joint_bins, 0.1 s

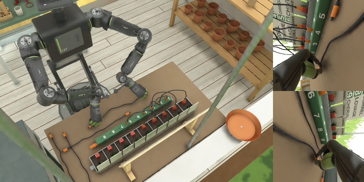R joints 75 11 -114 91 33 -99 80, 489 -113 820, 2 -63 -78, 100 0 2, 1, tips 15 35 124, 16 58 126, 6 44 68, -10 40 61, -21 40 55. L joints 81 39 -123 105 24 -85 78, 484 297 821, 1 63 -77, -100 0 -1, 0, tips 15 -36 124, 16 -59 126, 6 -44 69, -10 -40 61, -21 -39 55. Torso joints 443. Base. Camera 1132 -247 2206, -43 31 -85, 56 83 3

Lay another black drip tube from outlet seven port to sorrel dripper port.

128 135 133 135 128 135 132 0 128 128 128 128 128 128 128 128 128 128 129 127 128 129 127 129 135 132 132 131 137 128 0 128 128 128 128 128 128 128 128 128 128 128 128 128 128 127 128 128 128 128
